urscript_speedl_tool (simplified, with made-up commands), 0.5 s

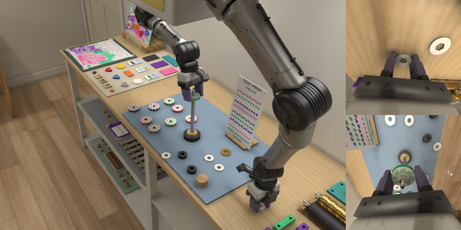R 78 720 1140, 15 97 -19, -76 0 -65, 51. L 292 924 774, 0 100 0, 89 0 46, 35. Camera 1737, 0 58 81, 100 0 0

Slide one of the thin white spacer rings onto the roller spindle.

right: speedl(in_tool([-0.016, -0.001, 0.041, -0.01, 0.70, 0.00]), a=5)
right: rq_move(124)
left: speedl(in_tool([0.000, 0.000, 0.000, 0.00, 0.00, 0.00]), a=5)
left: rq_move(168)
